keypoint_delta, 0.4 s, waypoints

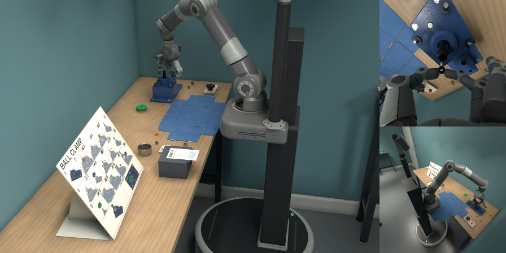R -92 845 2258, 12 99 7, -54 0 84, 9, tips 0 -20 158, 30 105 171, 0 13 160, -30 109 169. Base. Camera 953, 0 45 89, 100 1 0

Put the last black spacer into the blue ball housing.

R498503499495501507505501492t500502499i500500500m500495498r500505496 B500500500
